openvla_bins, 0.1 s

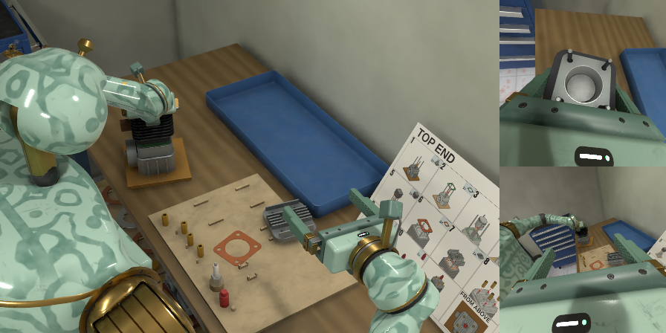R 115 62 1050, -44 -52 74, 90 -21 38, 110. L -244 -139 1642, -16 1 99, 98 -15 16, 102. Base. Camera 1109, -1 -77 -64

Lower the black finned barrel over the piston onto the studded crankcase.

128 128 128 128 128 128 255 128 130 129 128 128 128 211 128 128 128
